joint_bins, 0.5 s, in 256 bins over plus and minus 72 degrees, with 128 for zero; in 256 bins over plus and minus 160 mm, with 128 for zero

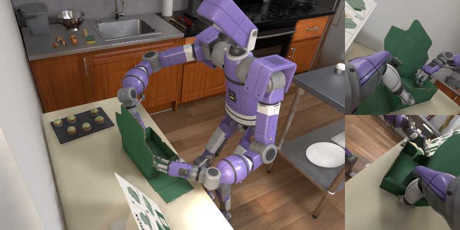R joints 90 37 -79 81 95 -65 -52, 517 -109 884, -1 -14 -99, 3 99 -14, 22, tips 15 30 124, 21 65 125, 4 70 125, -12 67 121. L joints 26 19 -3 90 106 -50 -20, 491 91 915, 4 -97 -25, -95 4 -32, 96, tips 15 14 122, 21 -102 125, 6 -106 124, -5 -106 119. Torso joints 459. Base. Camera 947 782 1772, -46 -65 -60, -84 54 5

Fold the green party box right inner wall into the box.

126 130 131 127 132 129 122 0 128 133 127 128 124 127 128 126 128 129 128 128 128 128 128 128 128 128 128 255 128 128 128 128 128 128 128 128 128 128 128 128 128 128 128 128
